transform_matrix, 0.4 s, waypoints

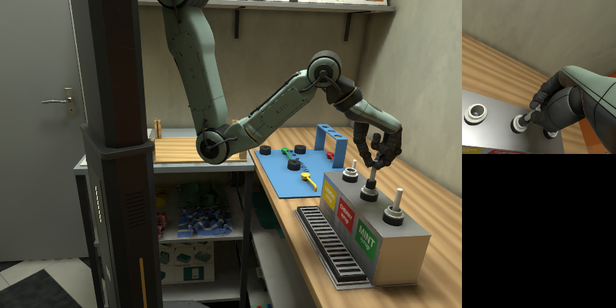R 389 -401 238, 9 -7 -99, 71 -69 11, 0, tips 20 47 148, 32 67 150, 8 64 149, -13 51 68. Base. Camera -309 -800 533, 53 77 -37, 83 -56 3
matrix: 0.696 0.713 0.090 0.389 0.718 -0.693 -0.067 -0.401 0.015 0.111 -0.994 0.238; gripper: 0.000; thumb: 0.020 0.047 0.148; index: 0.032 0.067 0.150; middle: 0.008 0.064 0.149; ring: -0.013 0.051 0.068
base: 0.000 0.000 0.000

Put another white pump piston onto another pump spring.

matrix: 0.696 0.714 0.081 0.391 0.718 -0.693 -0.059 -0.401 0.014 0.099 -0.995 0.217; thumb: 0.020 0.052 0.146; index: 0.030 0.063 0.149; middle: 0.008 0.063 0.148; ring: -0.013 0.052 0.068
